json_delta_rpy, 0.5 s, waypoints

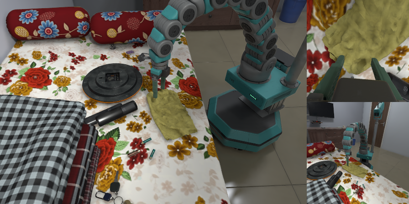R 632 -32 65, 0 0 -100, 86 51 1, 57. Camera 1035 641 771, -34 -62 -70, -87 49 -1

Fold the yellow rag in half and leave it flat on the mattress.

{"arm": {"position": {"x": 1.1, "y": -8.0, "z": -1.0}, "rotation": {"roll": 0.0, "pitch": 0.1, "yaw": 5.0}}}
